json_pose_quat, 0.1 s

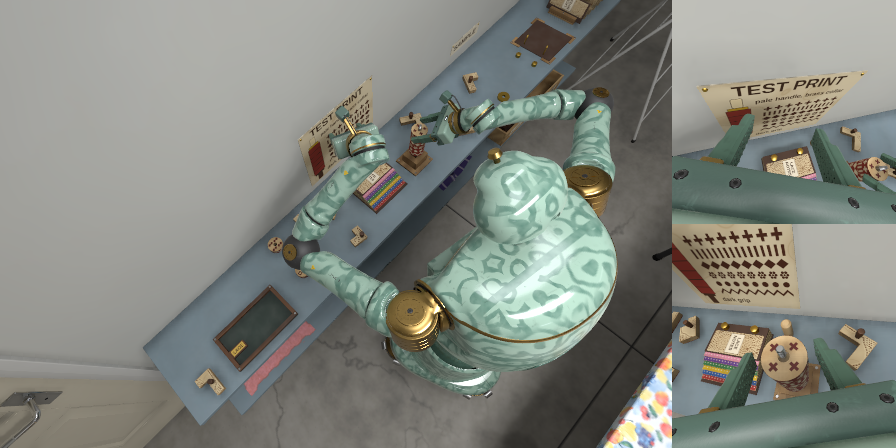R 525 -172 178, 66 39 -64, 51 -86 0, 67. L 565 67 329, 75 -19 -63, -24 -97 0, 67. Base. Camera 29 382 1182, 36 -15 -92, -57 -82 -9
{"right": {"position": [0.525, -0.172, 0.178], "rotation": [0.110, -0.874, -0.241, -0.407], "gripper": 0.067}, "left": {"position": [0.565, 0.067, 0.329], "rotation": [0.052, 0.896, -0.109, 0.426], "gripper": 0.067}, "base": [0.000, 0.000, 0.000]}

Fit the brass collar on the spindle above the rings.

{"right": {"position": [0.518, -0.176, 0.182], "gripper": 0.059}, "left": {"position": [0.565, 0.068, 0.329]}}
